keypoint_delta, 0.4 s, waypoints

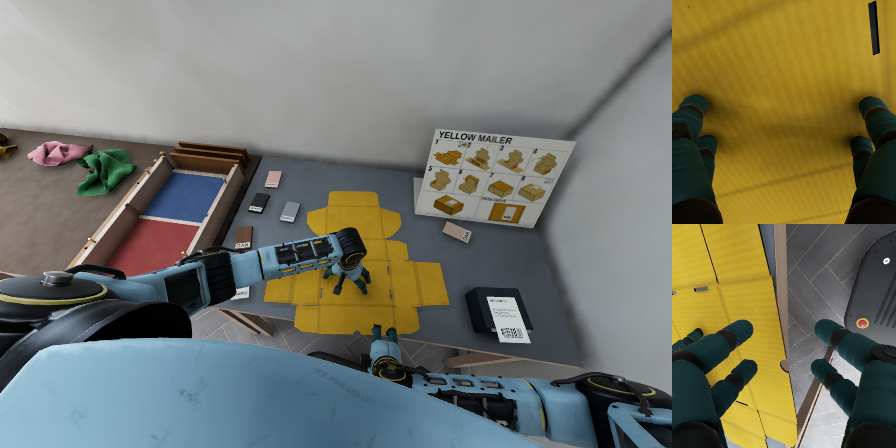R 114 693 80, 8 89 45, -16 45 -88, 46, tips 19 -31 131, 19 31 131, -19 31 131, -19 -31 131. L 33 734 273, 0 100 0, -93 0 37, 112, tips 18 65 131, 19 -66 131, -19 -66 131, -19 66 131. Base. Camera 1548, 0 84 55, 100 0 0

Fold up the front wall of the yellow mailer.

R500499501500502498500501497t500500500i500502501m500502501r500498501 L498509490514499505483499488t501497502i500505501m500502501r500491503 B500501500
